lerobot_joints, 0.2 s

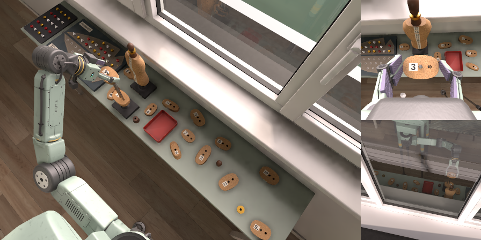R joints -99 90 48 76 -90 -100 22, 557 533 293, 53 5 -85, 3 -100 -4, 85. Torso joints 611. Base. Camera 400 -32 1006, 27 29 -92, 70 -71 -2
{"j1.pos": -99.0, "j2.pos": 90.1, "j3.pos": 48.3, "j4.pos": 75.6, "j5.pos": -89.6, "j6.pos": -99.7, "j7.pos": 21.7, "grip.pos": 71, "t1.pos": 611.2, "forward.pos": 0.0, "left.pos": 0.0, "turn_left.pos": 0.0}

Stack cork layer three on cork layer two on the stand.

{"j1.pos": -100.7, "j2.pos": 86.8, "j3.pos": 50.9, "j4.pos": 78.9, "j5.pos": -89.1, "j6.pos": -97.5, "j7.pos": 21.5, "grip.pos": 66, "t1.pos": 610.9, "forward.pos": 0.0, "left.pos": 0.0, "turn_left.pos": 0.0}
